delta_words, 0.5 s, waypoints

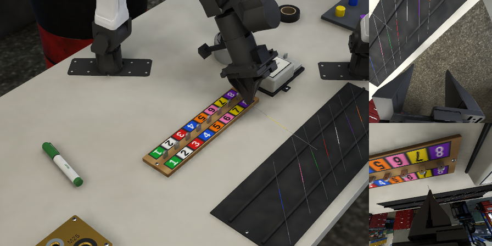R 114 768 916, 38 87 -32, 66 0 75, 0. L 373 710 734, -1 100 6, 100 2 -9, 75. Camera 818, -2 67 74, 100 2 0

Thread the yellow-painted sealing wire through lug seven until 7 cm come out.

R left 12 down 14 away 7 tipaway 0
